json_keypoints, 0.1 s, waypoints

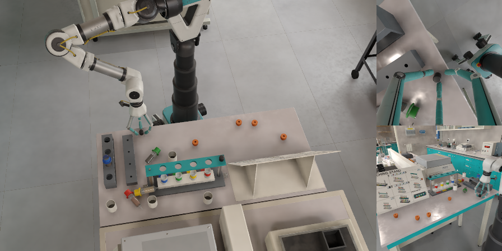R 259 -371 15, 9 -3 -100, -23 97 -5, 34, tips 0 -24 199, 20 12 199, -20 12 199. Base. Camera 1296 -630 1624, -50 25 -83, 44 90 1
{"arm": {"points": [248.0, -367.7, 134.3, 265.6, -397.4, 16.2, 253.0, -344.7, 13.5], "thumb": [0.0, -23.9, 198.9], "index": [20.0, 11.7, 199.1], "middle": [-20.2, 11.8, 199.3]}, "base": [0.0, 0.0, 0.000]}

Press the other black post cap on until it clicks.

{"arm": {"points": [263.5, -371.5, 137.1, 273.0, -398.6, 17.5, 260.4, -346.4, 16.7], "thumb": [0.0, -23.3, 198.9], "index": [18.8, 10.8, 198.6], "middle": [-20.3, 11.7, 199.3]}, "base": [-0.1, -0.5, 0.000]}
